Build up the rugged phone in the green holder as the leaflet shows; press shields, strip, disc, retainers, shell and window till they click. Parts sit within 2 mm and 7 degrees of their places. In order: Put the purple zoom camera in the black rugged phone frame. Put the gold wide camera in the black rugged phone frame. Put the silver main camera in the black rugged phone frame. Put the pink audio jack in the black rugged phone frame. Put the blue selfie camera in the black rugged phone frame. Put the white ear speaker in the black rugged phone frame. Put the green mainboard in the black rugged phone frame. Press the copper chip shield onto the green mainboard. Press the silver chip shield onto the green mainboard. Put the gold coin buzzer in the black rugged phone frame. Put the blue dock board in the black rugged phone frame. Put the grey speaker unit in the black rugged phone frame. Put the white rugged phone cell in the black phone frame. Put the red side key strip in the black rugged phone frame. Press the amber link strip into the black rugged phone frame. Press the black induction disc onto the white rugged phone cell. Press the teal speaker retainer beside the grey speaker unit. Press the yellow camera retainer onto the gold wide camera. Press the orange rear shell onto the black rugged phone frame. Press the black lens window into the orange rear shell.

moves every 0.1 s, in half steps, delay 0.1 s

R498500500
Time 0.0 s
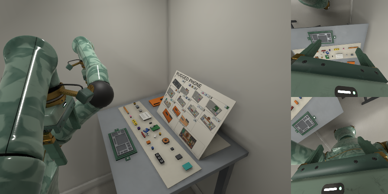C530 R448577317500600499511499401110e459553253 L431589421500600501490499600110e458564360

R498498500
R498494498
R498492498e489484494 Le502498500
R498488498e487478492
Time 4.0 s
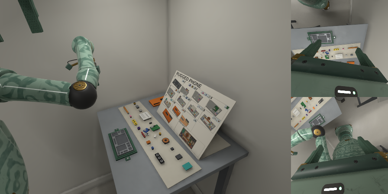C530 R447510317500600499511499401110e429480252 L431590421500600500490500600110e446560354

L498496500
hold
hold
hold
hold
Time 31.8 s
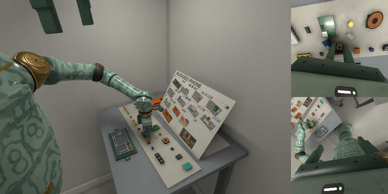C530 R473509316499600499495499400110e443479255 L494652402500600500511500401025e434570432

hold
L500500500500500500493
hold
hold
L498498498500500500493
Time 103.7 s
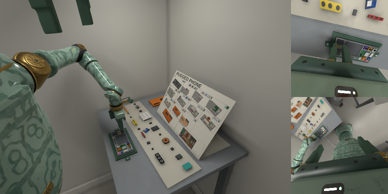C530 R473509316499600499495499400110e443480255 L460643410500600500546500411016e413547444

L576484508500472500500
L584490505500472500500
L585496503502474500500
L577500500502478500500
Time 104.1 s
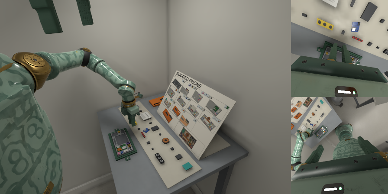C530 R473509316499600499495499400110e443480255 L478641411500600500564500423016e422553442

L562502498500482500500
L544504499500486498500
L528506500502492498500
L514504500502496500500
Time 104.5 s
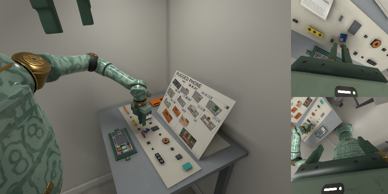C530 R473509316499600499495499400110e443480255 L489642411500600500572500430016e429558439

L504502499
hold
hold
hold
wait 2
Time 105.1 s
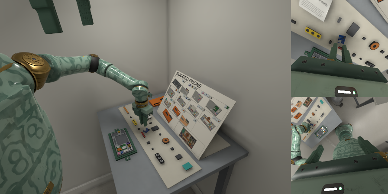C530 R473510316499600499495499400110e443480255 L490642411500600500572500431016e429559438

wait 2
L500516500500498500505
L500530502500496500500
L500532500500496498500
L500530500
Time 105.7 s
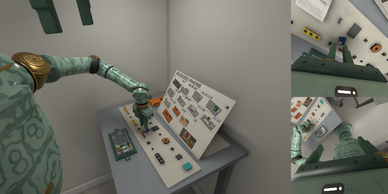C530 R473510316499600499495499400110e443480255 L490647411500600500574500432021e430561437

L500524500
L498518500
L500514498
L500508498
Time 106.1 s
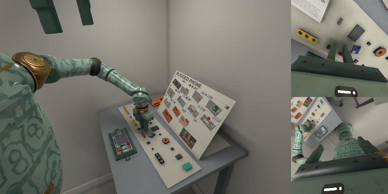C530 R473509316499600499495499400110e443480255 L490652411500600500574500432021e431564436

hold
hold
L500486500
L500470500
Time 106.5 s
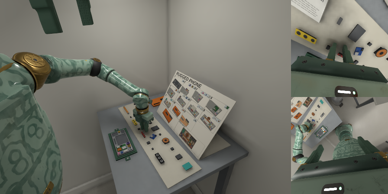C530 R473510316499600499495499400110e443480255 L490651411500600500574500432021e431563437

L500454500
L498446500
L498464500
hold
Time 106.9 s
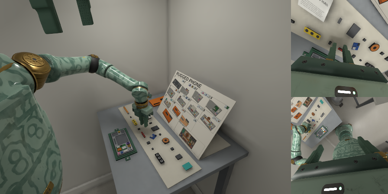C530 R473509316499600499495499400110e443480255 L490642411501600500574499432021e429559439

hold
hold
L507492491
L513484480500498500500
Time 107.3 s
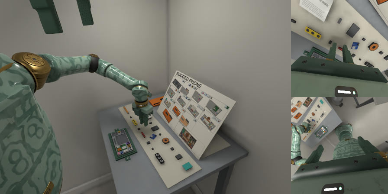C530 R473510316499600499495499400110e443480255 L490642410500600500574500432021e429559438

L523486468500494500500
L532494458500492502500e537512480
L532502458500492500500
L526506461500492500500
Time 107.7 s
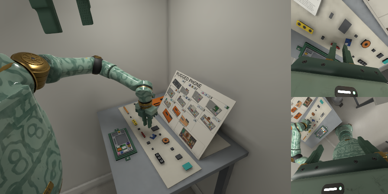C530 R473509316499600499495499400110e443479255 L497640402500600500577500436021e436562434

L516508473
L510510484
L505506491
hold
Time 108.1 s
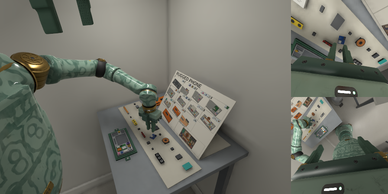C530 R473510316499600499495499400110e443479255 L499642398500600500578500438021e440564432

hold
hold
L498516500500498500500
L498532498
L498534498
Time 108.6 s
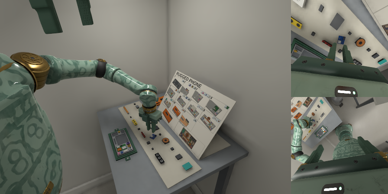C530 R473509316499600500495499400110e443479255 L499645398500600500579500438021e440566431

L498530500
L498524500
L498518498
L498512498
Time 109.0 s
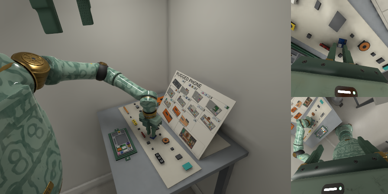C530 R473509316499600499495499400110e443479255 L499651398500600500579500438021e440569430

L500508500
hold
hold
hold
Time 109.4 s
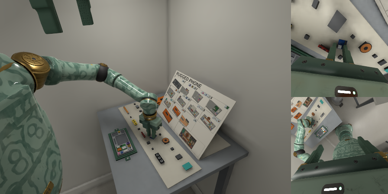C530 R473509316499600499495499400110e443479255 L499653398500600500579500438021e441569429

L498500500500498500493
hold
L500498500500500498494
hold
L500498500500500500496
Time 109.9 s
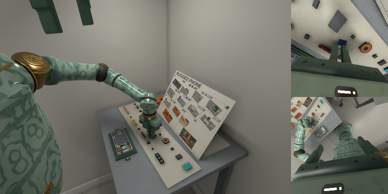C530 R473510316499600499495499400110e443479255 L499653398500600500579499439011e440569429

hold
L500496500
L498488500
L494476501
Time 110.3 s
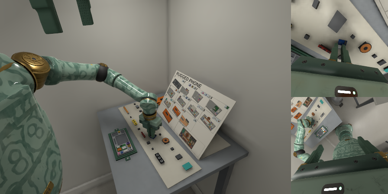C530 R473510316499600499495499400110e443479255 L499652398500600500579500439011e440569430

L486466504
L469460507500506500500
L445458513500516500500
L425460514500526502500
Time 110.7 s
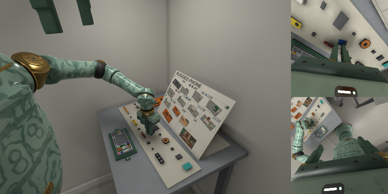C530 R473510316499600500495499400110e443480255 L494644399501600500577499436011e434562435

L407466515500530502500
L397478512500530500500
L394490511498530500500
L392504511498530502500
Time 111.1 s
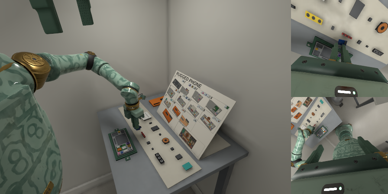C530 R473510316499600500495499400110e443480255 L474638402501600500561500421011e419552443

L394518511498530502500
L407526511498526502500
L427530510500518500500
L449530508500510500500
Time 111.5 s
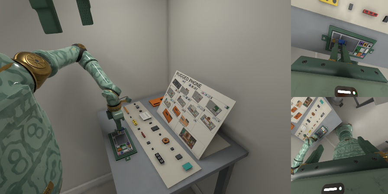C530 R473509316499600500495499400110e443480255 L452643405500600500543500410011e410544445

L469524507
L482516503
L492506501
hold
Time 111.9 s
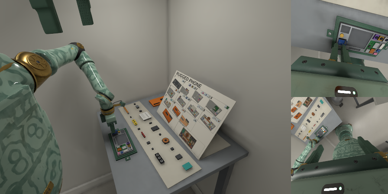C530 R473510316499600499495499400110e443480255 L446647406500600500541500409011e409544445

hold
L500500500500502500500
hold
hold
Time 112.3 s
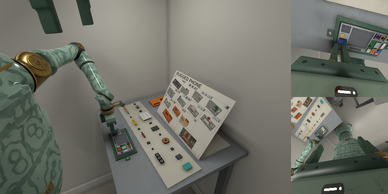C530 R473509316499600499495499400110e443479255 L446647406500600500540500408011e409544445

L500506498
L500514498
L500516500
L500512500
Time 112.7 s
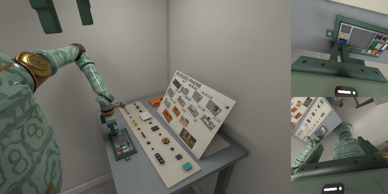C530 R473510316499600499495499400110e443479255 L446650406500600500540500408011e410546445

L500508500
L500506500
L500504500
hold
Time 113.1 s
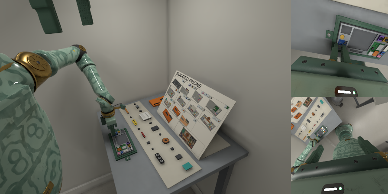C530 R473510316499600500495499400110e443479255 L446651406500600500540500408011e411547445

hold
L500500500
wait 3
L500500500500500500510
L500500500500500500505
hold
hold
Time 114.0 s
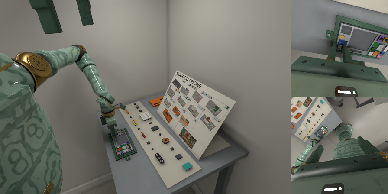C530 R473510316499600499495499400110e443479255 L446651406500600500540500408016e411547445

L500496498
L500488498
L500480502
L504470510
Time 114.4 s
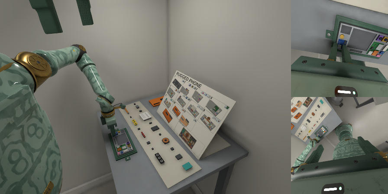C530 R473509316499600499495499400110e443479255 L446650406500600500540500408016e410545445

L510464523
L520466539
L529472558
L536482571500498500500
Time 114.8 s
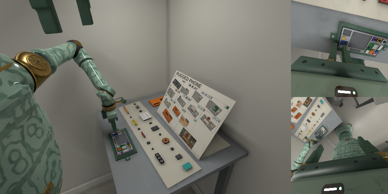C530 R473509316499600500495499400110e443479255 L450642413500600500540500408016e406539445

L537490581
L540496585500498500500
L540500585
L539502583502498500500
